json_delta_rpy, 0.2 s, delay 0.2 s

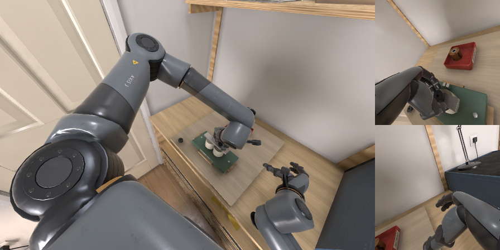R 492 -146 169, 70 41 -58, 50 -87 0, 85, tips 17 -4 124, 28 97 125, 6 97 124, -13 40 67. L 498 93 128, -1 0 -100, -83 -55 1, 34, tips 17 -22 123, 26 -72 125, 6 -73 124, -13 -40 65. Base. Camera 117 42 639, 57 37 -73, 55 -84 0

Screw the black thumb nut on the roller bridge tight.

{"left": {"position": {"x": 0.1, "y": 0.0, "z": -0.6}, "rotation": {"roll": 0.3, "pitch": -0.3, "yaw": 25.0}, "grip": 0.35}}
